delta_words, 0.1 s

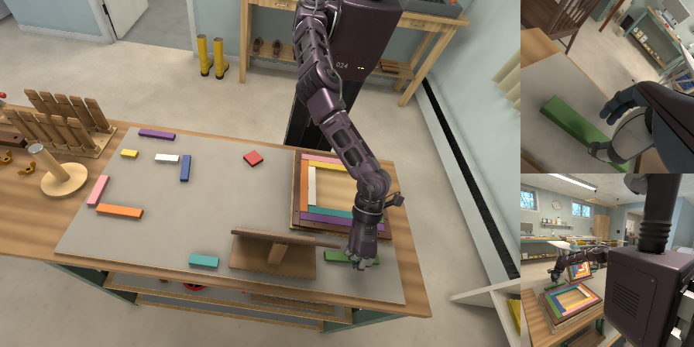R 298 613 208, 0 100 0, -5 0 -100, 31, tips 13 17 105, 20 61 105, 5 61 105, -8 34 55, -18 33 50. Base. Camera 665, 7 81 59, 100 -9 0

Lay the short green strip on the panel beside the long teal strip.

R down 16 tipaway 0t500500500i500500500m500500500r500500499l500500500 B500500500
